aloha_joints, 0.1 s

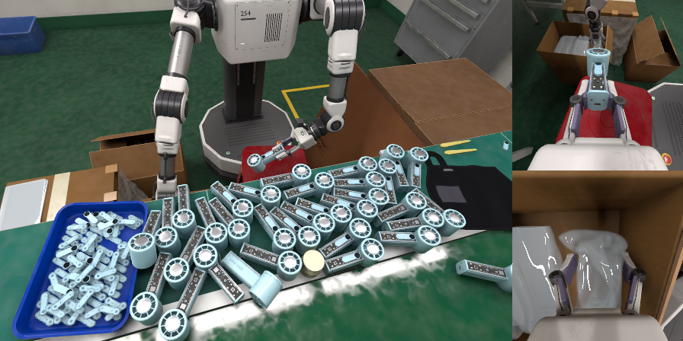R joints 74 19 43 -14 -35 -94, 549 -494 349, -13 -20 -97, -99 5 12, 70. L joints 113 -16 99 99 -60 16, 533 -31 643, 3 -84 -54, -100 -4 0, 26. Torso joints 432. Camera 1117 -323 1398, -56 20 -80, 27 96 6
[1.977, -0.271, 1.730, 1.723, -1.048, 0.287, 0.27, 1.286, 0.329, 0.755, -0.251, -0.616, -1.642, 0.73, 0.432]

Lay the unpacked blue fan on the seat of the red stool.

[1.977, -0.269, 1.732, 1.724, -1.051, 0.284, 0.17, 1.389, 0.334, 0.892, -0.323, -0.584, -1.586, 0.73, 0.433]
